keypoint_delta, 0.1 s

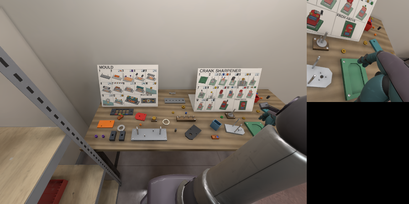R 572 512 338, -1 100 -2, 59 2 81, 96, tips 15 -12 123, 23 106 124, 6 106 125, -10 41 66, -21 39 60. Base. Head 0 45. Camera 1417, 0 71 71, 100 0 0

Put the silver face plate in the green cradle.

R481502517511499491473501514t500500500i499500500m499500500r500500500l501500501
